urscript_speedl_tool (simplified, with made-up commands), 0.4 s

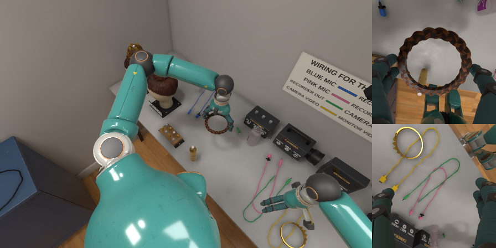R 322 733 127, 0 100 0, -100 0 -4, 126, tips 0 -75 146, 12 74 147, -12 74 147. L 117 731 489, 1 100 0, 79 -1 -61, 116, tips 0 67 146, 12 -66 147, -12 -66 147. Base. Camera 948, -3 84 55, 100 4 0

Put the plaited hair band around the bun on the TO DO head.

right: speedl(in_tool([0.000, 0.000, 0.000, 0.00, 0.00, 0.00]), a=5)
right: rq_move(0)
right: set_thumb([0.000, 0.000, 0.000])
right: set_index([0.000, 0.000, 0.000])
right: set_middle([0.000, 0.000, 0.000])
left: speedl(in_tool([0.030, -0.216, -0.097, 0.00, 0.00, 0.00]), a=5)
left: rq_move(25)
left: set_thumb([0.000, 0.000, 0.000])
left: set_index([0.000, 0.000, 0.000])
left: set_middle([0.000, 0.000, 0.000])
set_base([0.000, 0.000, 0.000])
